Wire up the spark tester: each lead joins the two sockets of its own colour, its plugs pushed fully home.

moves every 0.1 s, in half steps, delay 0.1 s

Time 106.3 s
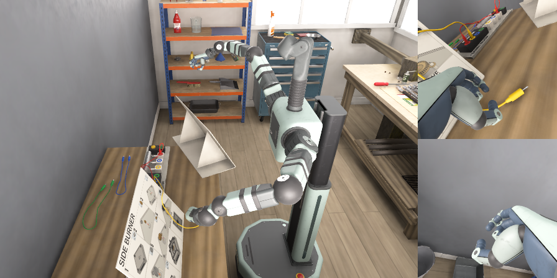C533 R482664696468591474409479537011t515523591i515556592m505537562r491533555e563626649 L487736462523591533582500443010t514477590i515444592m505464562r491466556e558659422

L517514513500494500500
L522518516500492500500
L521520515500492500500
L516522511
L509526508
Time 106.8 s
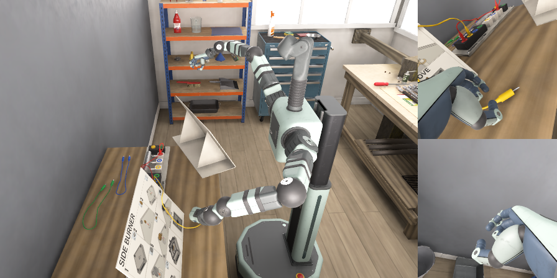C533 R482664696468591474409479537011t515523591i515556592m505537562r491533555e563626649 L491740465521591534585500448010t514477590i515444592m505464562r491466556e561661421

L505524504
L503520500
hold
L502504499
Lt500500501
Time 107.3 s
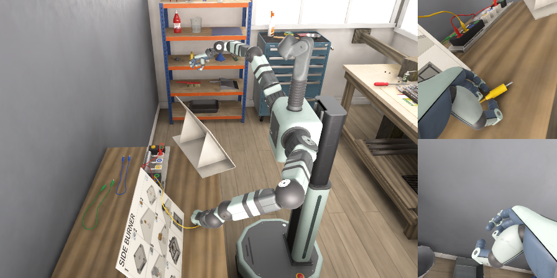C533 R482664696468591474409479537011t515523591i515556592m505537562r491533555e563626649 L492745466521591535585500448010t515477590i515445591m505464562r491466556e560663421

hold
Lt500499501i500501500
L503504500t499496501i500504501
L504506502
Lt499496500i500505500
Li501505500
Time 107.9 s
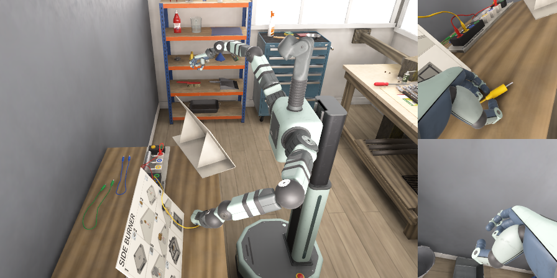C533 R482664696468591474409479537011t515523591i515556592m505537562r491533555e563626649 L491745466521592535585500448006t515475590i515448592m505464562r491466556e559663421

L504506499i501505500
L504504499t500498501i501505501
L504498499i500505500
L504486499t500501500i500500499
L504464499t500496498i500504497m500500499r500500499e515496494
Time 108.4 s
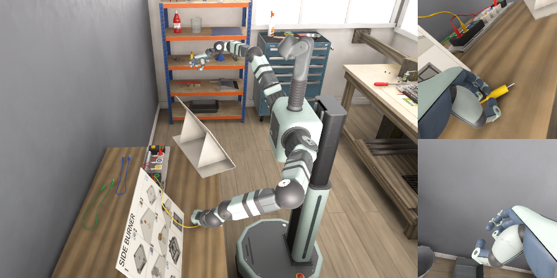C533 R482664696468591474409479537011t515523591i515556592m505537562r491533555e563626649 L492744467521592534585500448001t515472591i516454592m505464562r491466556e560663421

L504444499t501492495i502507495m500500497r500500497
L504428499t500496498i501504498
L502424499t500494498i501506497m500500497
L498436501m500500497r500500498
L498452504r500500498
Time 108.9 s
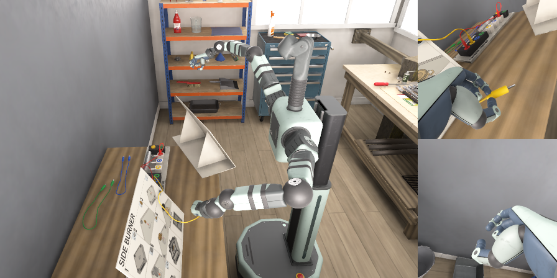C533 R482663696468591474409479537011t515523591i515556592m505537562r491533555e563625649 L492730466521591535585500448001t515472590i516454591m505463559r491466553e565660419

L498476504m500500497r500500498
L501492502
Lt501494497m500500497r500500498
hold
L501496502500502503500
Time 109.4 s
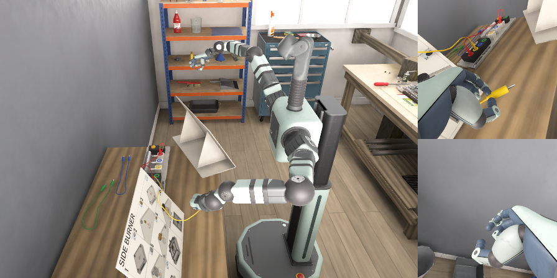C533 R482664696468591474409479537011t515523591i515556592m505537562r491533555e563626649 L491723467521591535585500448001t515472591i516454592m506463555r491466550e566658419

L493482515497506512500m500499498r500499498
L484466532492512523500
L471468559488520534500
L459478582484524542500
L452484593482524546500r500499499
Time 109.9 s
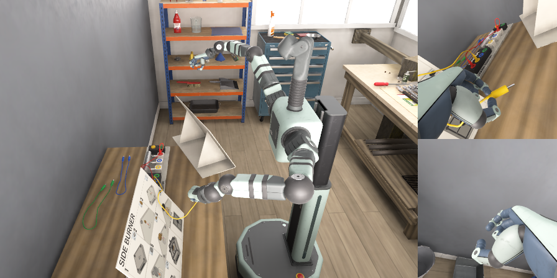C533 R482663696468591474409479537011t515523591i515556592m505537562r491533555e563625649 L487718474509596528579510440001t515472591i516454592m506462553r491465548e564655420

L450488594483524547500t501493497i501507497
L452490593486524548500t501492496i501508496e439488538
L453490592484524546500t501491496i501509495e436496542
L452492593483526547500t501489494i502510493
L451492591483526547500t501488494i502511492
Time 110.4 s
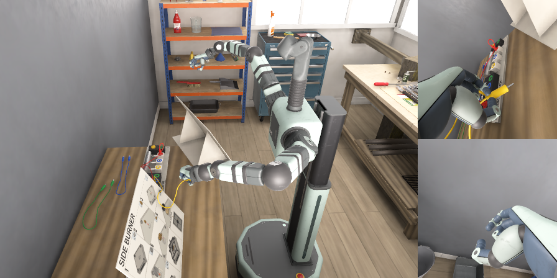C533 R482664696468591474409479537011t515523591i515556592m505537562r491533555e563626649 L472715500472595514554528421001t515472591i516455592m506462552r491464547e548650430

L451492591484524549500t502487493i501513491
L451492588484524546500
L451494588484526546500t502486493
L449494590483526547500t501486493
L446498585483524547500e446528575
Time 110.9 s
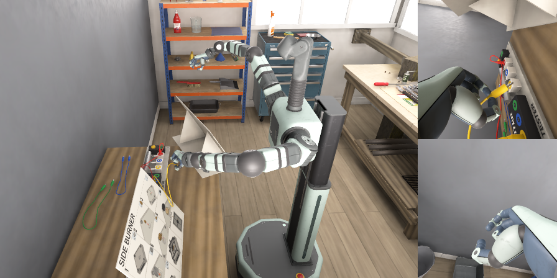C533 R482664697468591474409479537011t515523591i515556592m505537562r491533555e563626649 L456713525437576512519530407001t516472591i516455592m506462552r491464547e531651447

L441502578484524549500e452540573
L438510558484524546500
L443518537483524545500
L455518516487522540500
L468516504491516529500
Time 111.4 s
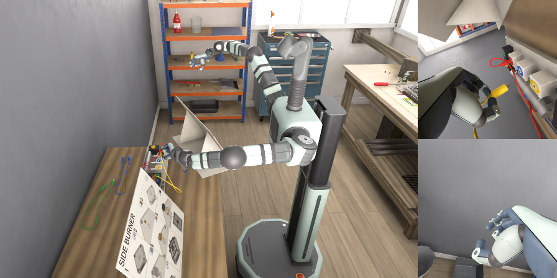C533 R482664697468591474409479537011t515523591i515556592m505537562r491533555e563625649 L439714544413545519486515402000t515472591i516455592m506462552r491464547e519660466

L483508497495508516500t500490495i502510494
Lt500494497i502507496
hold
hold
hold
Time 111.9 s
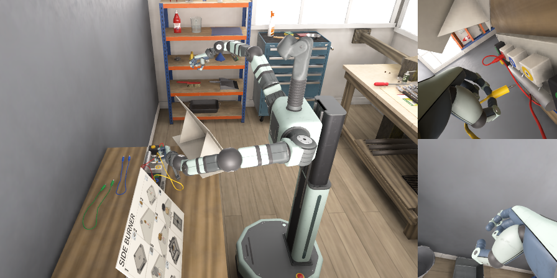C533 R482664696468591474409479537011t515523591i515556592m505537562r491533555e563625649 L434716545409534525477508403001t515472591i518455593m506462552r491464547e517665470

hold
hold
hold
hold
L503508498508500494500
L502516499514500489500
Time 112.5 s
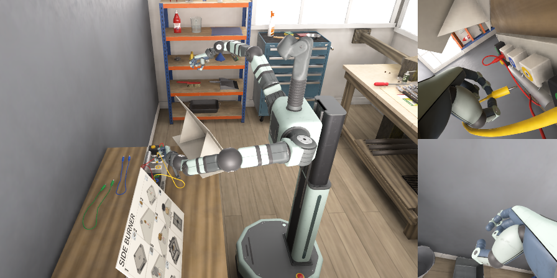C533 R482664696468591474409479537011t515523591i515556592m505537562r491533555e563625649 L434716545409534524477508403001t515472591i518455593m506462552r491464547e517665470

L499520498516500488500
L500518500514500489500
L503516500510500493500
L503510500
L503510500
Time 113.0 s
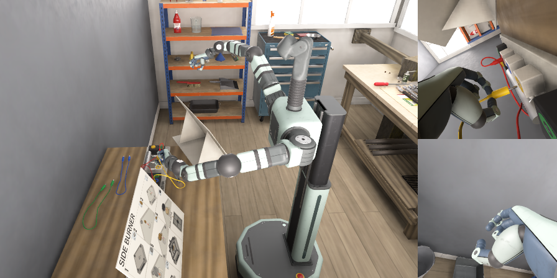C533 R482664696468591474409479537011t515523591i515556592m505537562r491533555e563625649 L434722545413539529479522405001t514472591i518455592m506462552r491464547e517672470

L502508499
Lt502492496
Lt502491496i499508495
Lt502490495i499509494
Lt503488494i500511493
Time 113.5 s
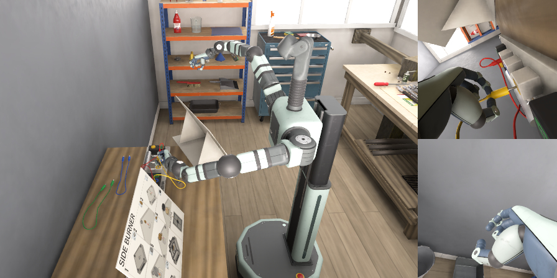C533 R482664697468591474409479537011t515523591i515556592m505537562r491533555e563625649 L434723546413539529479523405000t514471591i518455592m506462552r491464547e517674471

Lt503487493i500512492
L503496498t503486493i501512492
L503488498t504486493
L503488498t504488494i502510494
L503492498t502492496i501507496
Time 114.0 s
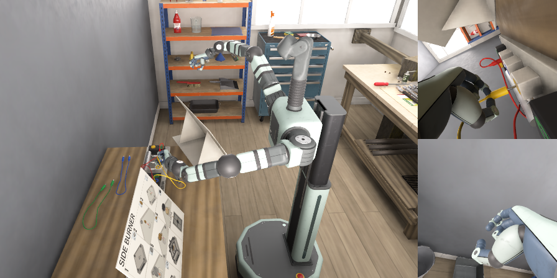C533 R482664696468591474409479537011t515523591i515556592m505537562r491533555e563625649 L434722546413540529479522405000t513470590i516457591m506462552r491464547e517673470

Lt502494497i501506497
hold
hold
L500500500497500502500
L498500501490500507500
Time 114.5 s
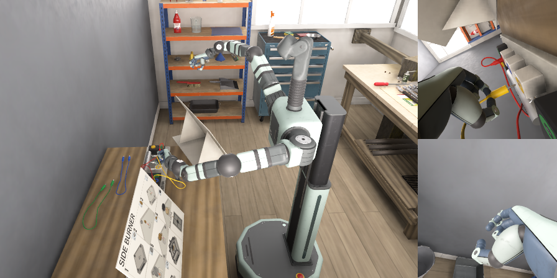C533 R482664696468591474409479537011t515523591i515556592m505537562r491533555e563625649 L434721546413539529479522405000t514471591i516456592m506462552r491464547e517672470

L498502501490500507500
L502508499
L502510499
L502510499
L503506498
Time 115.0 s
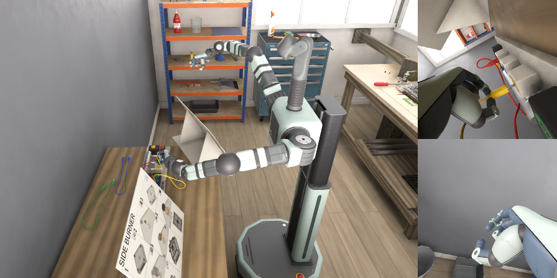C533 R482664697468591474409479537011t515523591i515556592m505537562r491533555e563625649 L433723546411538527478516404000t514471591i516456592m506462552r491464547e517672472

hold
Lt502491496i501508496
Lt502490496i501509495
Lt502488494i501510493
L502504499490500500500t502487493i501512492
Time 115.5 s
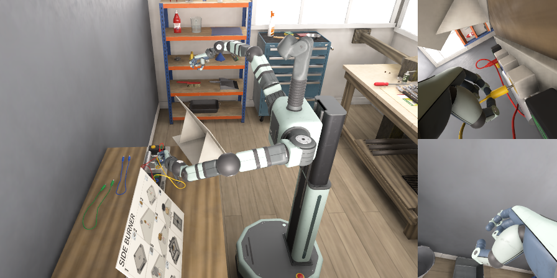C533 R482664697468591474409479537011t515523591i515556592m505537562r491533555e563625649 L433724546411538527478517404000t514471591i517456592m506462552r491464547e517673472

L503506498478500497500t503486492
L503520498478500494500t503487493i502513492e497486512
L501540494486500495500
L500548493494500495500
L501548492495500494500
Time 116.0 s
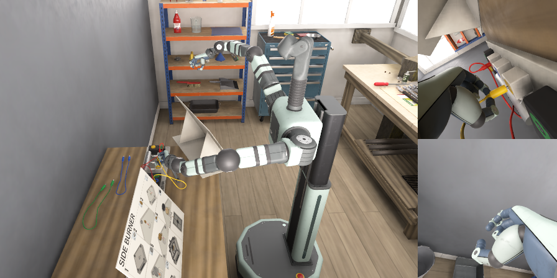C533 R482664697468591474409479537011t515523591i515556592m505537562r491533555e563625649 L433726546412542522478505403000t513470590i516456592m506462552r491464547e516670474

L501550492494500492500
hold
L504530492498500497500
L507506492500500500500
L506498495500500503500
